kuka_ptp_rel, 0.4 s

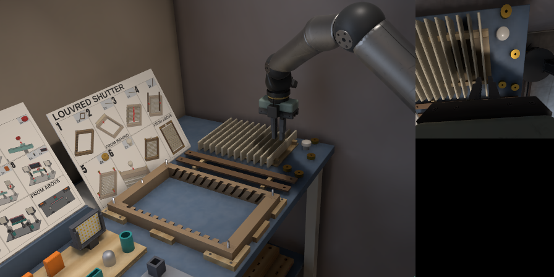R joints 3 45 -29 83 24 58 52, 595 -223 885, 0 1 -100, -100 1 0, 14. Torso joints 474. Base. Camera 118 818 1459, 52 -72 -45, -83 -55 -8

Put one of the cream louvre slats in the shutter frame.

PTP_REL {A1 0.49, A2 1.06, A3 0.45, A4 0.13, A5 0.42, A6 -1.16, A7 -0.45}
